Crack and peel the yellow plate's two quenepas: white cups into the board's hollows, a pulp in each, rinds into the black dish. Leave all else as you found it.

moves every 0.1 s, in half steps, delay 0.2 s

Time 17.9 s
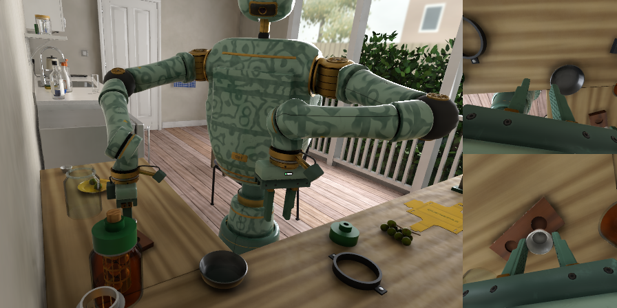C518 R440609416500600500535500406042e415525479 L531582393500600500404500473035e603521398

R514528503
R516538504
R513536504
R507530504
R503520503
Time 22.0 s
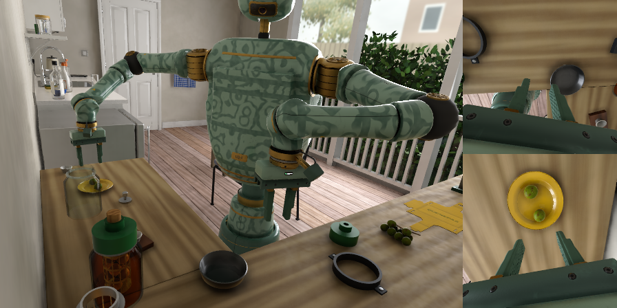C518 R368605511501600500418501442055e400513563 L531582393500600500404500473035e603521398

R410514566501534501500
R413512560500532500500
R429510550500528500500
R450508535500518503500
R472504520500510503500
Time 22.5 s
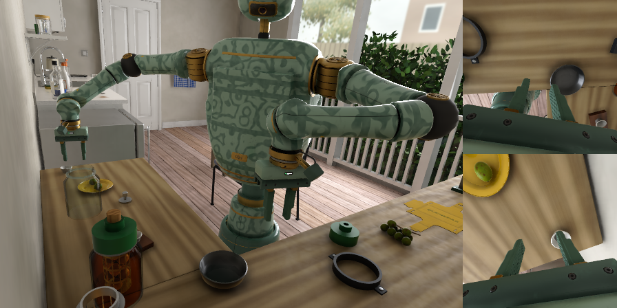C518 R345609526501600499405501469055e398515558 L531582393500600500404500473035e603521398

R489500508501504501500
hold
hold
hold
R482506498
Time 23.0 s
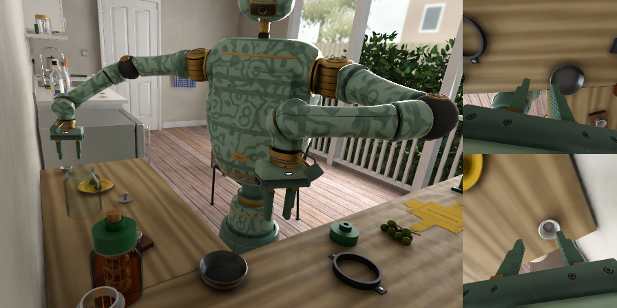C518 R342610529500600500404500473055e398517556 L531582393500600500404500473035e603521398

R465514495e486522446
R470532495
R486546497
R499550501
R499542501
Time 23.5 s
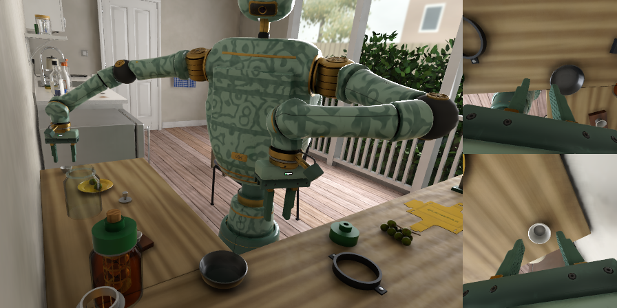C518 R337616528501600500404501473055e396523545 L531582393500600500404500473035e603521398

R500524500
R500508500
hold
hold
hold
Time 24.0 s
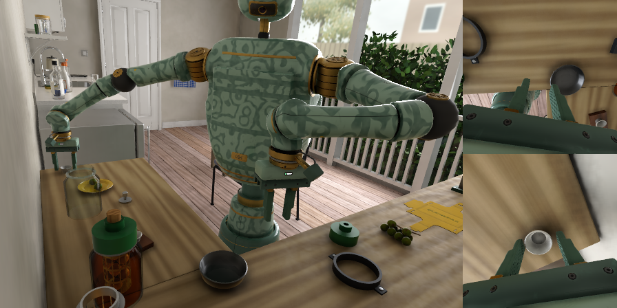C518 R337622528500600500404500473055e397528541 L531582393500600500404500473035e603521398

hold
hold
R500498500
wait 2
R500498500500500500497
hold
R501498501500500500497
hold
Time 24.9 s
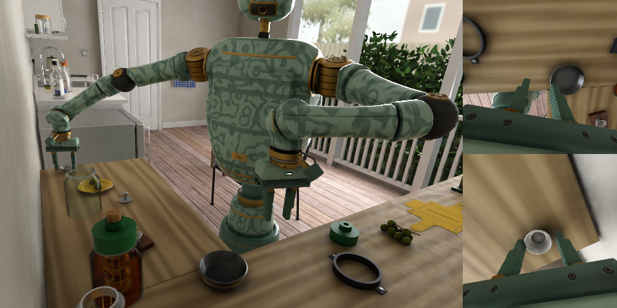C518 R336621528500600500404500473052e397528541 L531582393500600500404500473035e603521398

R500500500500500500497
hold
R500500500500500500497
hold
R501498501500500500497
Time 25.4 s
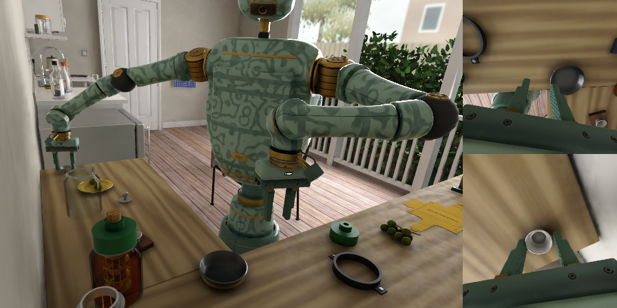C518 R336622528500600500404500473044e397528541 L531582393500600500404500473035e603521398

hold
R500498500500500500497
R500490500500500500497
R501478499500500500497
R507458499
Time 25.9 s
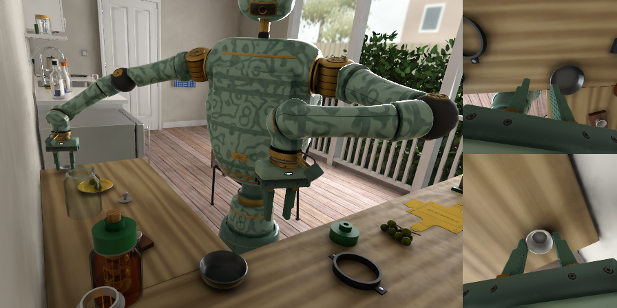C518 R336621528500600500404500473043e396528542 L531582393500600500404500473035e603521398

R516448493500498500500
R537450478500492500500
R560462461499488499500
R580474450499484499500
R590482443500482500500
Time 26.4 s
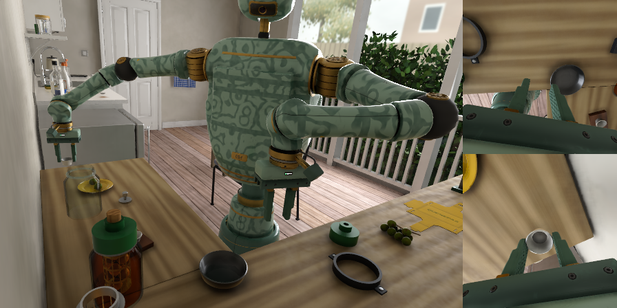C518 R343610524500600500405500468043e397516554 L531582393500600500404500473035e603521398

R594484439500480500500
R595484437499480499500
R597486439500480497500
R597486439500480497500
R597486439500480497500
